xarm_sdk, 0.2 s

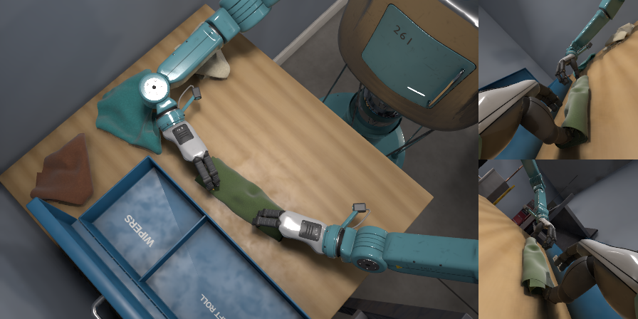R 576 -166 886, 17 59 -79, 21 76 61, 49, tips 15 15 124, 21 78 125, 4 78 125. L 555 12 883, 24 -45 -86, -41 76 -51, 49, tips 15 -14 124, 21 -78 125, 4 -78 126. Base. Camera 700 41 1773, -22 -20 -96, -69 72 1
right.set_servo_cartesian([575.7, -166.4, 885.6, 142.2, 0.4, 164.1])
right.set_gripper_position(431)
right.move_thumb(14.6, 14.5, 124.4)
right.move_index(21.3, 78.4, 125.4)
right.move_middle(4.0, 78.0, 125.3)
left.set_servo_cartesian([555.4, 11.7, 882.6, -149.7, 0.1, -151.9])
left.set_gripper_position(432)
left.move_thumb(14.6, -14.2, 124.3)
left.move_index(21.4, -78.0, 125.2)
left.move_middle(3.9, -78.1, 125.6)
base.move(0.0, 0.0, 0.0)

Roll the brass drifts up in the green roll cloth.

right.set_servo_cartesian([575.9, -160.7, 885.6, 142.2, 0.4, 164.0])
right.set_gripper_position(428)
right.move_thumb(15.5, 14.9, 124.3)
right.move_index(21.3, 78.1, 125.4)
right.move_middle(4.1, 78.1, 125.2)
left.set_servo_cartesian([556.0, 6.7, 882.6, -149.6, 0.1, -151.9])
left.set_gripper_position(420)
left.move_thumb(15.6, -16.2, 124.3)
left.move_index(21.3, -77.6, 125.3)
left.move_middle(4.0, -77.5, 125.5)
base.move(0.0, 0.1, 0.0)
